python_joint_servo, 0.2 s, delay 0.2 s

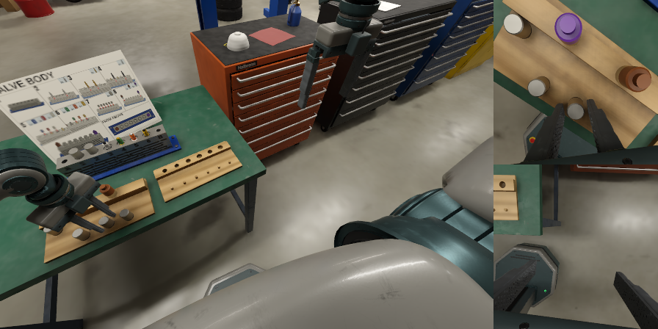R joints -16 127 20 120 -58 73 -142, 454 -396 287, 0 0 -100, 0 -100 0, 128. L joints 86 59 -100 128 -100 81 -60, 463 288 39, 0 0 -100, 77 -64 0, 38. Torso joints 686. Base. Camera 122 -29 582, 55 -23 -80, -39 -92 0
right.servo_j([-0.284, 2.219, 0.354, 2.103, -1.019, 1.273, -2.484])
right.gripper.move(0.128)
left.servo_j([1.500, 1.027, -1.740, 2.238, -1.744, 1.413, -1.041])
left.gripper.move(0.038)
torso.move(0.686)
base.move(0.000, 0.000, 0.000)

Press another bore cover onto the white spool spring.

left.servo_j([1.496, 1.027, -1.741, 2.235, -1.749, 1.411, -1.043])
left.gripper.move(0.000)
